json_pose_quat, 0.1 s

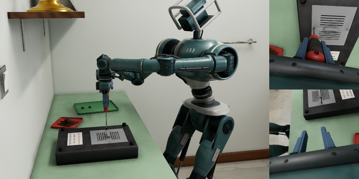R 443 -282 230, 20 74 -65, 97 -26 1, 36. L 564 -54 206, 0 0 -100, 51 86 0, 31. Base. Camera 1178 1298 659, -49 -84 -25, -86 50 -1
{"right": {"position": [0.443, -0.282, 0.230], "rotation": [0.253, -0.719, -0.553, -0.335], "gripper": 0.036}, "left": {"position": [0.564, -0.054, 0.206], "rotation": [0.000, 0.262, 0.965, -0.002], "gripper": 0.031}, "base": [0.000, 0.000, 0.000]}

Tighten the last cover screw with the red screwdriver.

{"left": {"position": [0.564, -0.055, 0.211], "gripper": 0.000}}
